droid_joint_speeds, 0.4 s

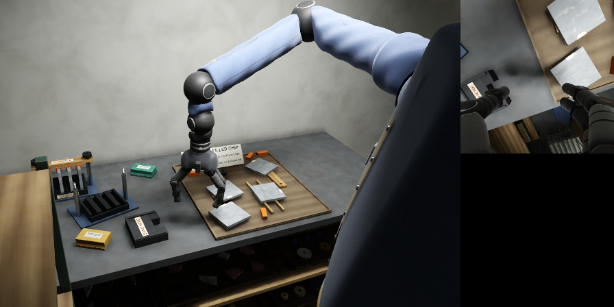R joints 97 45 -116 117 -69 -6 -47, 653 -245 959, 2 -1 -100, -89 -46 -1, 99, tips 0 -65 177, 15 57 178, -15 56 178. Torso joints 831. Camera 97 611 1654, 41 -78 -46, -87 -49 5

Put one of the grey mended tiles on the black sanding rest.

[0.18, 0.37, -0.19, 0.35, -0.01, -0.08, -1.57, 0.43, 0.000, 0.005, 0.000, 0.000, -0.009, 0.000, 0.000, -0.009, 0.000, -0.006]
